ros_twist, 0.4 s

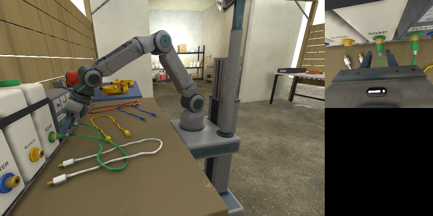R 672 212 106, 51 9 -86, 3 -100 -8, 42. Base. Camera 410 800 350, -19 -93 -32, -98 21 -3

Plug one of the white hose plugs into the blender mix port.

twist: {linear: {x: -0.044, y: 0.145, z: -0.037}, angular: {x: -0.12, y: -0.16, z: 0.51}}
gripper: {position: 0.042}
cmd_vel: {linear: {x: 0.000, y: 0.000}, angular: {z: 0.000}}
